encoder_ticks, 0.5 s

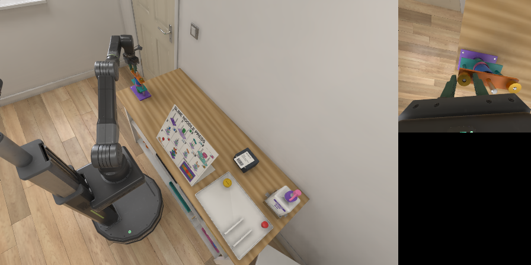R joints -59 71 19 0 90 -136, 499 615 951, 0 0 -100, 27 -96 0, 38. Torso joints 462. Base. Camera 73 -548 1928, 42 38 -83, 78 -61 11
1373,2858,2266,2050,3068,499,38,462,0,0,2048

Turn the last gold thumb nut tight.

1373,2859,2264,2050,3068,376,21,462,0,0,2048
